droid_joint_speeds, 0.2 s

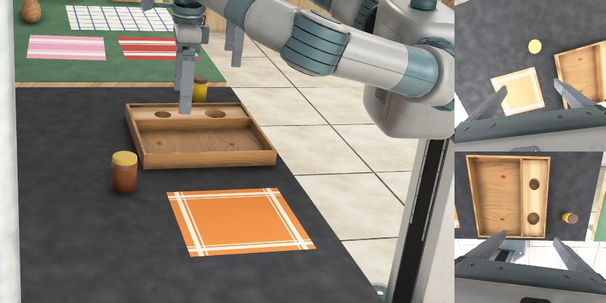R joints 106 55 -86 128 -72 98 -105, 454 -258 211, 0 0 -100, 0 -100 0, 128. L joints 110 33 -94 92 107 -96 60, 625 173 250, 0 0 -100, 0 -100 0, 128. Torso joints 617. Base. Camera 776 1688 835, -15 -89 -42, -99 13 9

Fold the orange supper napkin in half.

[-0.04, -0.19, -0.01, 0.04, -0.02, -0.08, 0.22, 0.08, -0.10, 0.12, -0.04, 0.14, -0.09, 0.09, 0.04, 0.19, 0.000, 0.000, 0.000, 0.00]
